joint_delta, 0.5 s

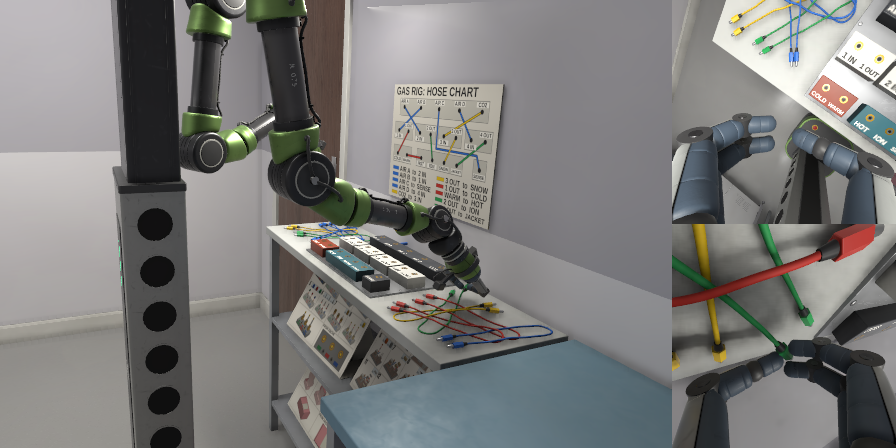R joints -4 2 73 -29 -40 -65, 604 -160 882, 57 43 -70, -29 90 31, 2, tips 0 -9 129, 12 13 131, -12 6 129. L joints 25 -15 130 25 -104 98, 357 339 1062, 0 30 -95, 46 -85 -27, 16, tips 0 17 129, 12 -16 131, -12 -16 131. Torso joints 814. Base. Camera -215 -1118 1334, 41 88 -24, 91 -42 3

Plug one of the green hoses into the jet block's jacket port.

R524424721665386491499t500511493i500486492m500492496 L500500500500500500501t500500500i500500500m500500500 B500500500
